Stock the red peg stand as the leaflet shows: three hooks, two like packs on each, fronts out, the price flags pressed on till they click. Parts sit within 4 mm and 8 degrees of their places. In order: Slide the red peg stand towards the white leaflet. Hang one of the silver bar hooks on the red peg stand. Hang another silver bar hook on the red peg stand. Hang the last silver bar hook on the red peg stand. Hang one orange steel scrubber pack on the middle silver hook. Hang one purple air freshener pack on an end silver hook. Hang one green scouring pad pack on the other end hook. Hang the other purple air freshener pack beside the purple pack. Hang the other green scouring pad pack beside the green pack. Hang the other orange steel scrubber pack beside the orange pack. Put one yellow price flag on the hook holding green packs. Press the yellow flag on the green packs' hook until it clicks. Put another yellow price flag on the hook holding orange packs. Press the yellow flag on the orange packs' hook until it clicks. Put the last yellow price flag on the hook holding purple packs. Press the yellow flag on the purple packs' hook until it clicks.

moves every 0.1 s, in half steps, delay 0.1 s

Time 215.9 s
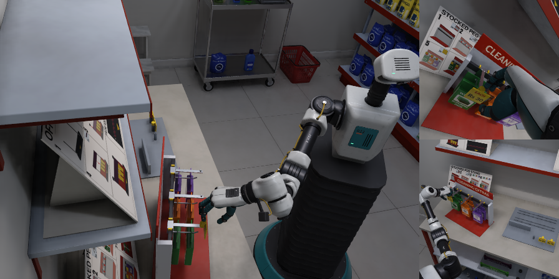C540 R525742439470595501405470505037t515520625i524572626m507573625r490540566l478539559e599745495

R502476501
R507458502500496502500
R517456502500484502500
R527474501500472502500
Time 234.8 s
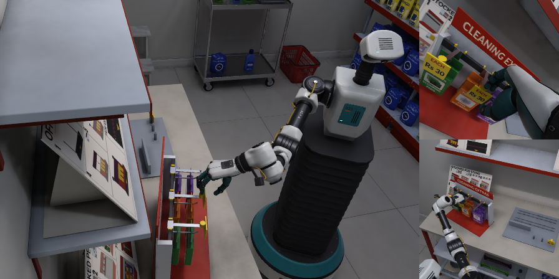C540 R523744470470595497405470492036t515521625i523571626m506573625r490540566l478539560e599745533

Ri500502500
hold
hold
R505476503500498500500
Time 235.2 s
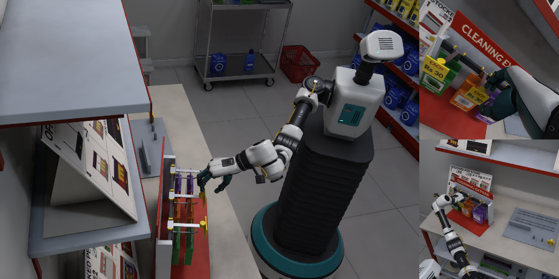C540 R524742470470595498405470492037t515520625i523572626m506573625r490540566l478539560e599743532

R505458505498494500500
R508458508499482502500
R510478514499470504500
R510490516499464504500
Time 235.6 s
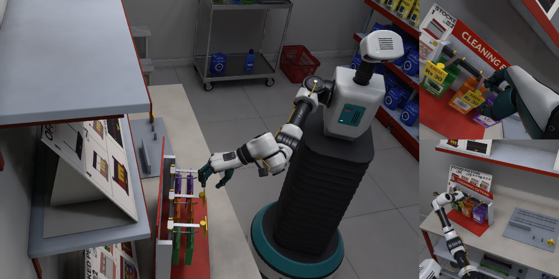C540 R524736470470595495406469485037t515520625i523573626m506573625r490540566l478539560e598742532

R510490516497464505500
R510492514497468505500
R511494512497472505500
R509494510499478504500
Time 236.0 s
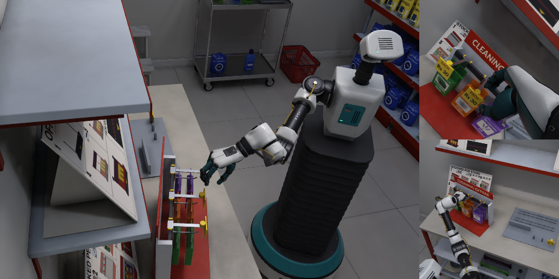C540 R526735473468594486413466464037t515520625i523573626m506573625r490540566l478539560e595751537

R508494508499484502500
hold
R503496503500496500500
hold
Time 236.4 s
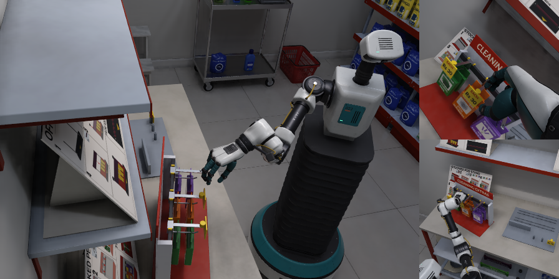C540 R527735474469593482418464456037t515520625i523573626m506573625r490540566l478539560e593755540

hold
hold
B499499497
B497497488
B495494474
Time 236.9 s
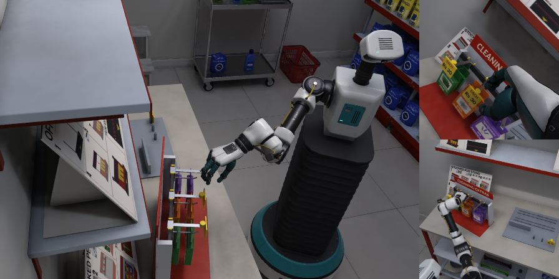C540 R526735474469593483418464456037t515520625i523573626m506573625r490540566l478539560e592754541

B492491461
B489488449
B486485438
B484483429
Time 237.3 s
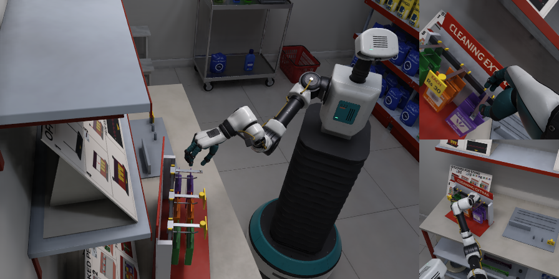C540 R509735499467593487413464466037t515520625i523573626m506573625r490540566l478539560e584755554

B483482423
B483482422
B483482421
B483482424
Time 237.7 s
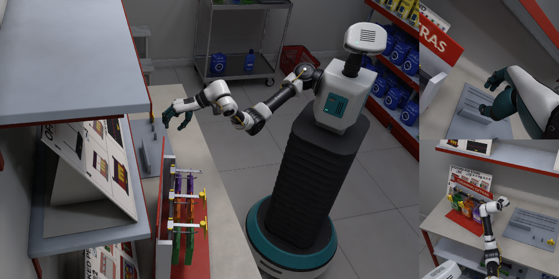C540 R486735548465593494408464486037t515520625i523573626m506573625r490540566l478539560e572755584

B484483429
B486485436
B488488446
B491490459
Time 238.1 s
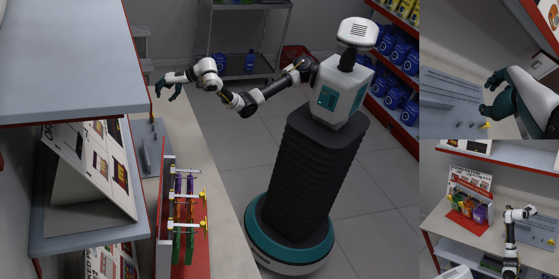C540 R475735595464593501407464505037t515520625i523573626m506573625r490540566l478539560e567755615

B494493472
B497497485
hold
hold
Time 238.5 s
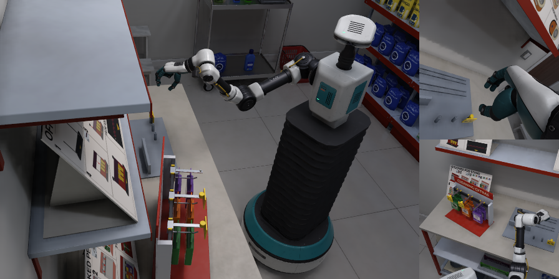C540 R474735613465593504407464511037t515520625i523573626m506573625r490540566l478539560e566754628

hold
hold
hold
hold
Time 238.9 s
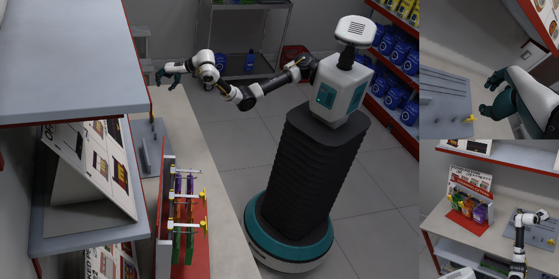C540 R474735612464593504407464511037t515520625i523573626m506573625r490540566l478539560e566754628

hold
hold
R496518507500496502500
R487540520500490502500
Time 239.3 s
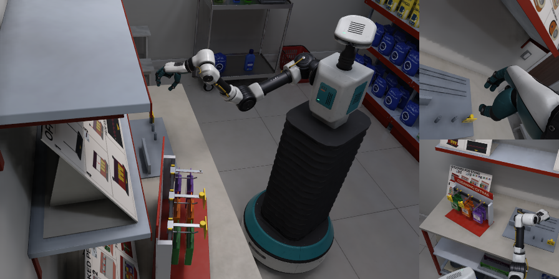C540 R474735612464593504407464511037t515520625i523573626m506573625r490540566l478539560e566755628

R477568533500484502500
R473582540499480504500
R471594540500480506500
R471592540500480506500
